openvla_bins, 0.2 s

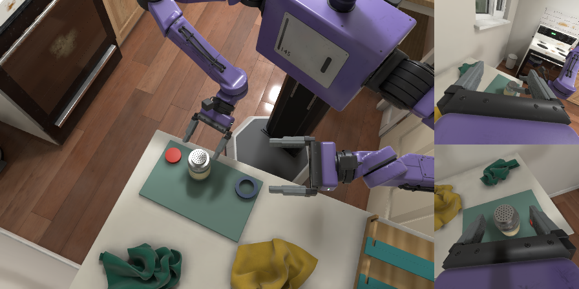R -47 8 901, -46 86 23, -84 -50 20, 94. L 125 45 650, -98 -1 19, 7 -94 33, 94. Base. Camera 992, 3 -40 -92

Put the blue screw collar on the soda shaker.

133 121 144 109 112 122 255 121 136 147 139 142 107 255 128 128 128
